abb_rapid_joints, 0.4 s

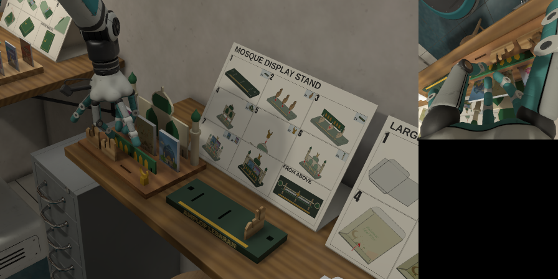R joints -29 31 107 -11 45 31, 518 217 108, 2 -14 -99, 99 11 1, 19, tips 0 -17 147, 113 -37 129, 11 14 147, -11 14 147, -112 -37 129. Torso joints 702. Base. Camera -108 -725 811, 59 59 -54, 73 -69 4
MoveAbsJ [-29.0,31.0,106.8,-10.5,45.4,30.6], vmax, fine, tool0;
g_MoveTo 19.2;
Set_thumb [0.0,-17.2,146.8];
Set_index [112.7,-37.1,128.9];
Set_middle [10.6,14.2,146.9];
Set_ring [-10.7,14.5,147.0];
Set_little [-112.4,-36.8,128.9];
Set_torso [702.2];
Set_base [0.0,0.0,0.0];

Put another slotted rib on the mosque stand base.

MoveAbsJ [-31.9,34.3,103.6,-9.6,46.7,39.0], vmax, fine, tool0;
g_MoveTo 19.7;
Set_thumb [0.0,-17.8,146.0];
Set_index [112.6,-37.1,129.0];
Set_middle [10.3,14.1,147.2];
Set_ring [-11.6,15.2,147.3];
Set_little [-111.6,-36.4,129.6];
Set_base [-0.1,-0.1,0.0];
